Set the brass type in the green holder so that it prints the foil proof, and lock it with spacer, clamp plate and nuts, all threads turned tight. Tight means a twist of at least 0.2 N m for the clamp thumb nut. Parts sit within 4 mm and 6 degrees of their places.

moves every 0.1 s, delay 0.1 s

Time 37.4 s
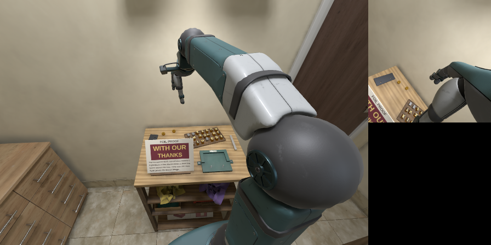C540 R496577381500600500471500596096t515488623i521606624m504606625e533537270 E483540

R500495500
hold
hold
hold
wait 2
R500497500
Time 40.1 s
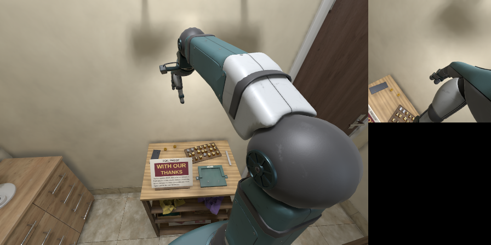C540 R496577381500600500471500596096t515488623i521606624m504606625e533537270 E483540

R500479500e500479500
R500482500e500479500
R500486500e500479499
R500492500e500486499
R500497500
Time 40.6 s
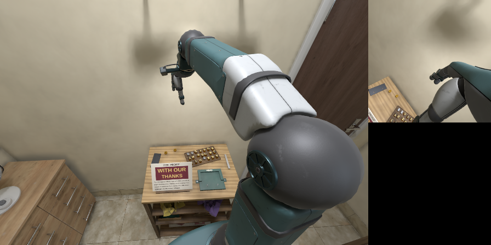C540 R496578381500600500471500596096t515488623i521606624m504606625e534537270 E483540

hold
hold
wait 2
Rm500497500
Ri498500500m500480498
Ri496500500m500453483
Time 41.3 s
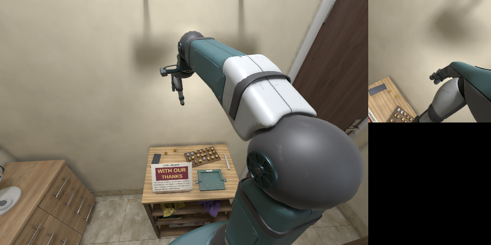C540 R496578381500600500471500596096t515488623i521606624m504605625e534536270 E483540

Ri495500500m502444459
Rm502459454
Ri498500500m502483466
hold
Rm500499495
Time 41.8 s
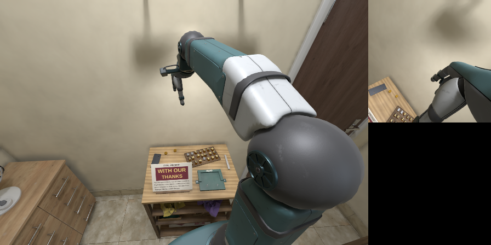C540 R496578381500600500471500596071t515488623i516604624m506544579e534536270 E483540

Rt500502501i499498501
R498507497500499500500t500511501i499489501
R494517492500498500500t500511501i499489501
R490529486500497500500t500513501i500486501
R487539482500496500500i500488500
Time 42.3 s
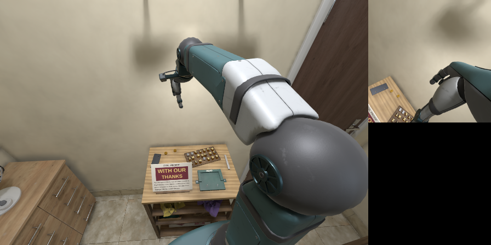C540 R495583378500600500469500595058t515496624i515594625m506543575e534536268 E483540

R485548480500495500500t500505499i500488500
R484554478500495500500t500503498i500489500
R484558478500495500500t500507499i500488500
R485559478500495500500t500510500i500488500
R486559479500495500500t500511500i500494500
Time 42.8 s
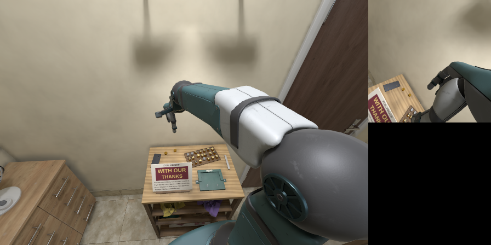C540 R487611368500600500460500592037t515508624i515576626m506543575e535535264 E483540

R487560480500495500500t500511500i500496500
R488560481500495500500t500510500i500498500
R489561481500496500500t500500499i500496500
R490561481500496500500t501510498i502485497m500500498
R491561482500496500500t500501500i500498500m500501500
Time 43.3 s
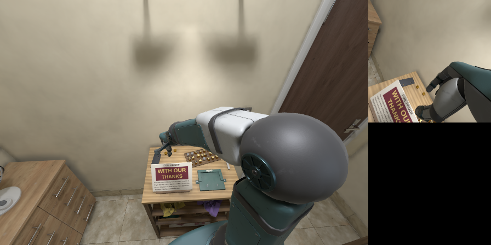C540 R481643357500600500453500588022t515519624i515569626m506543574e532536271 E483540

R492557483500497500500t501513498i501490497m500500498
R493552485500497500500t500500501i499508501m500500501
R494543487500497500500t499499501
R495537489500498500500t499496501
R496529491500498501500
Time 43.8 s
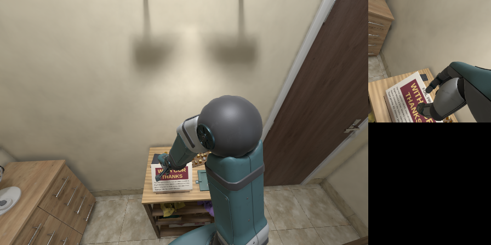C540 R478671349501600500447500585016t515525624i516568625m506543574e520541289 E483540

R497522493
R498512496500499500500
hold
hold
R500500500
B498500493
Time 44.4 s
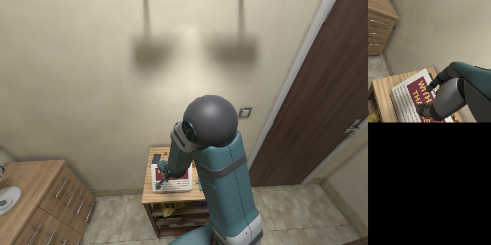C540 R477679347500600500445500584018t515524624i515570625m506543574e514545297 E483540

B493500479
B487500460
R502499499 B482501445
B480501437
B480501438
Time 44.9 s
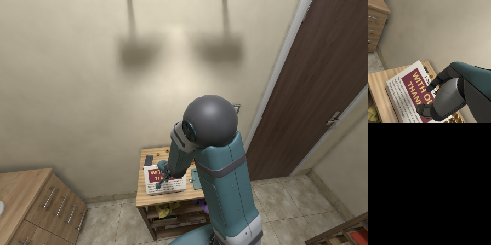C540 R477679347500600500446500584018t515524624i515570625m506543574e514545297 E483540

B483501447
B487501460
B493500478
B500500490
R499500500 B508500485
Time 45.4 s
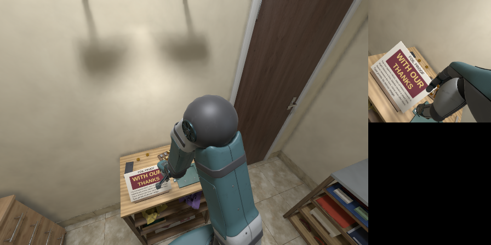C540 R477679347500600500446500584018t515524624i515570625m506543574e514545297 E483540

R499501501 B514500469
B520499452
R501500502 B525499439
B529498432
R500500501 B530498430
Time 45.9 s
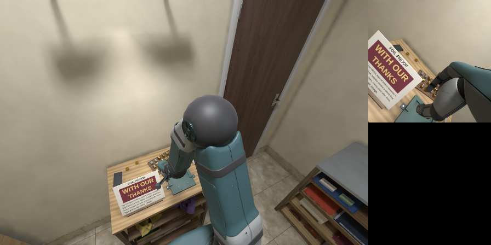C540 R477679347500600500446500584018t515524624i515570625m506543574e515545299 E483540

B529498432
R501500500 B526499438
B522499448
B517499460
B510500477
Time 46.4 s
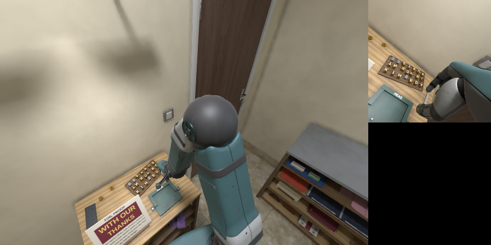C540 R477679347500600500446500584018t515524624i515570625m506543574e514545296 E483540

R500500499
R499499498
R500499498
hold
hold
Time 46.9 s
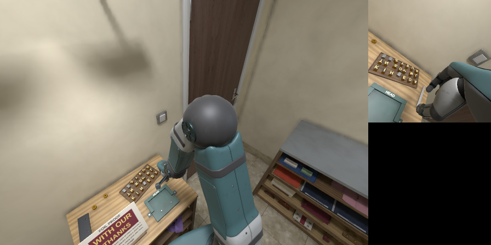C540 R477679347500600500445500584018t515524624i515570625m506543574e514545297 E483540

hold
hold
E506504
E527520
E558543
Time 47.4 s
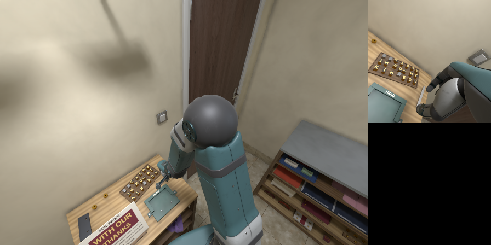C540 R477679347500600500446500584018t515524624i515570625m506543574e514545297 E483540

E587566
E601576
E595571
E568551
hold
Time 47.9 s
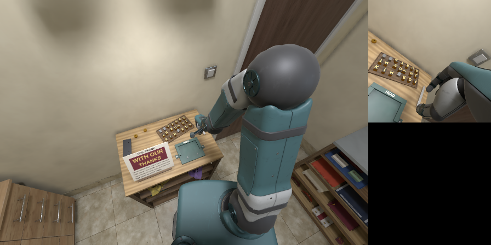C556 R522672352500600500478500598018t515524624i515570625m506543574e539538291 E504555

hold
hold
hold
hold
hold
R494493500499499501500t500497500i500503500
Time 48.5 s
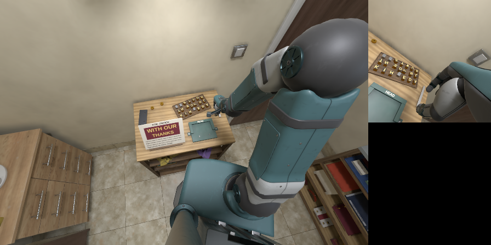C564 R544669348500600500496500600018t515524624i515570625m506543574e550535286 E514563

R486487500497499502500
R471488500494497503500
R456494500491496504500
R443498501489496505500
R436500501488496505500
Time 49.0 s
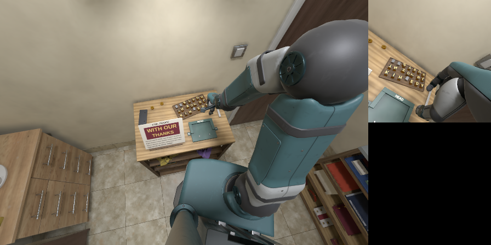C564 R533665348496600492492508599022t515521624i516573625m506543574e547533282 E514563

R432503500487496503500
R431508499487497502500
R432515499487497501500
R433520499488497499500
R434524499489498498500
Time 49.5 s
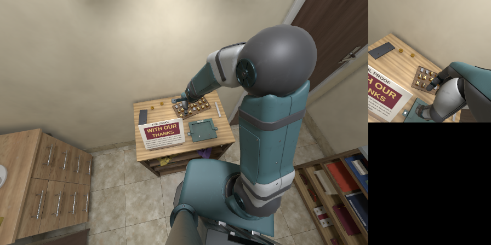C564 R499668347493595468485530594022t515521624i516573625m506543574e533539289 E514563

R438525498490498497500
R446524498491499497500
R456521499493499497500
R470519499496499498500
R483516499498499499500
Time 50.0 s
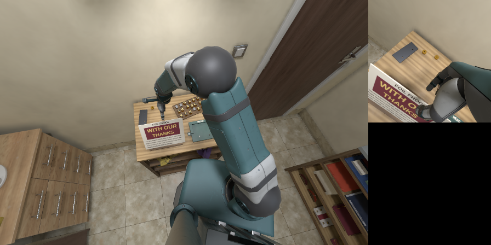C564 R470680346500587451484548586022t515521624i516573625m506543574e514555299 E514563

R493510499
hold
hold
hold
R501504498
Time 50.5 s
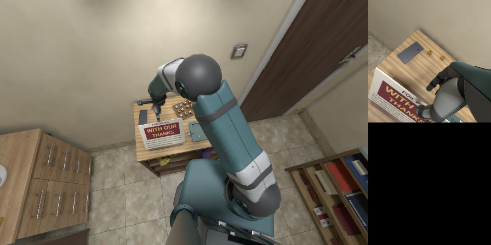C564 R466684346501586450484550585022t515521624i516573625m506543574e510559301 E514563

R502509495
R502513492
R502515491500499500500
R502515491
R502513492
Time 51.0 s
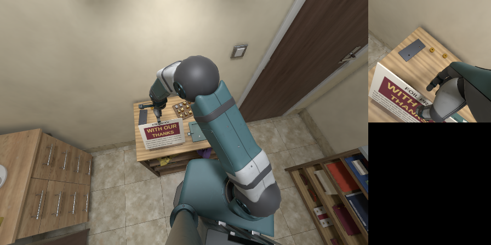C564 R466689343502586450483550585022t515521624i516573625m506543574e509561302 E514563

R502509495
R502506497
R501504498
hold
hold
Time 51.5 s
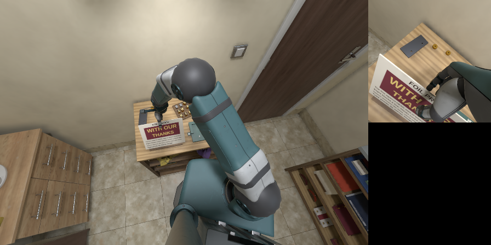C564 R467694341502586450483550585022t515521624i516573625m506543574e507563302 E514563

hold
Rt500505500i500496500
hold
Rt500505500i500496500
Rt500504500i500495500
Rt500504500
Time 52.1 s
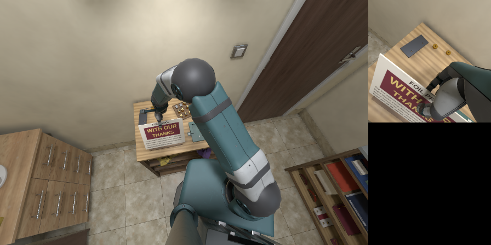C564 R467694340502586450483550585015t515526624i516569625m506543574e507563302 E514563

Ri500495500
Rt500503500i500495500
Rt500503500i500495500
Rt500504500i500495500
Ri500494500
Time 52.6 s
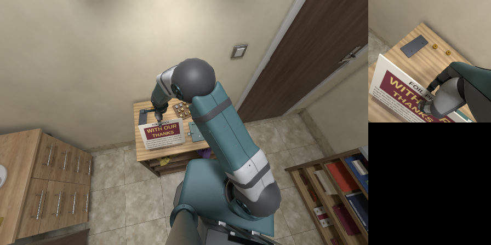C564 R467694341502586450483550585008t515530624i516563626m506543574e508563302 E514563

Rt499504500i500494500
Rt500504500i500499499
Rt500504500i500501499
Rt500504500
Rt500504500
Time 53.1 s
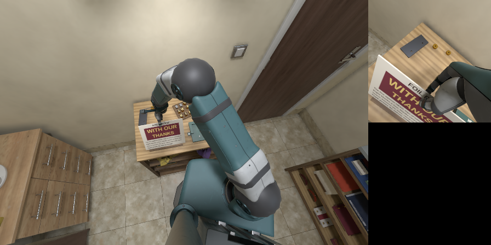C564 R467694340502586450483550585000t515536624i516559625m506543574e507563302 E514563

Rt500504500
Rt500504500
Rt500504500
Rt500503499i500497499m500500499
Rt500506497i501493498m500500497
Ri501493498
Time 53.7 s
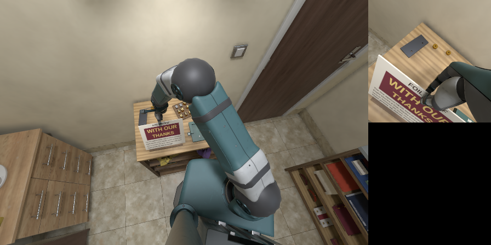C564 R467694340502586450483550585000t515541624i516560625m506543574e507563302 E514563

Rt501506498m500500497
R500499499m500500497
R501499497m500500497
R502500493m500500497
R503500489t500505498i501495499m500500497
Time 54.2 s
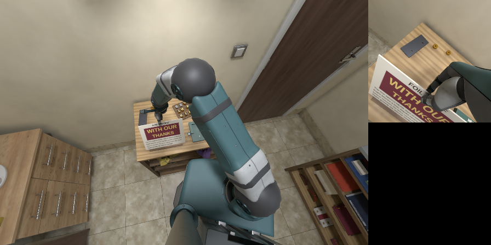C564 R467694340502586450483550585000t516543624i516557624m506544570e508563302 E514563

R503499487
R503500486m500500497
R502500487
R502501488500500500500m500500497
R502500491
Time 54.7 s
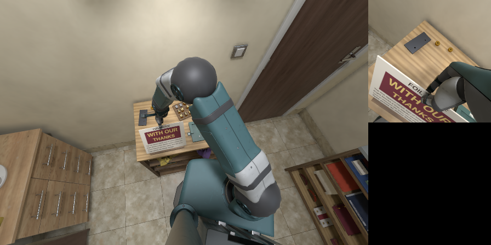C564 R469694334501586450483550585000t516543623i516557625m506544566e507560300 E514563

R502500493
R501500495m500501498
hold
hold
hold
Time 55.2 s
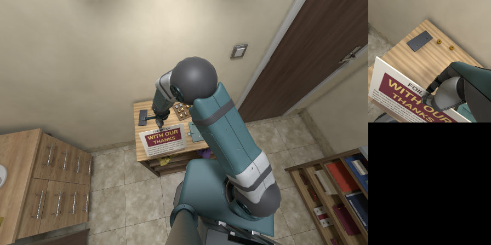C564 R469694331501586450483550585000t515543623i516557625m506545563e507559299 E514563

Rt500502499i500497499
Rt500501500i500501500
Rt500498500i500502500
Rt500496500i500504500
Rt500486500i499511500m500499503
Rt500483500i499513500m500497504
Rt500486501i499508501m500500506
Rm500500506
Rm500500506
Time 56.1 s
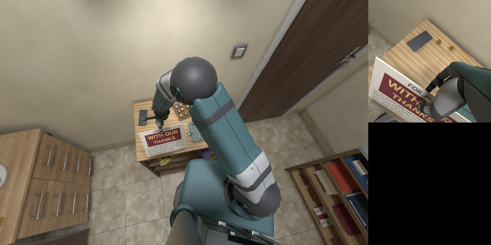C564 R469694331501586450483550585015t515527624i515570625m506543566e507559299 E514563

Rm500500502
Rm500500502
Rm500500502
Rm500500502
Rm500500502
R500494503m500500502
R499485508500501500500
